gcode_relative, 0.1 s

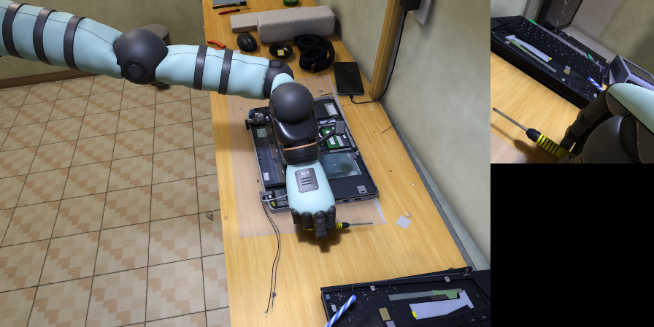R 639 -310 33, 10 -9 -99, -1 -100 8, 4, tips 14 36 124, 21 55 125, 5 55 125, -12 43 56, -28 40 51. Base. Camera 495 -667 610, 2 69 -73, 99 -12 -8

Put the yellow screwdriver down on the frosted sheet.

G91 G1 X-0.1 Y-0.2 Z-4.6 A0.1 B0.0 C-0.2 S0.0
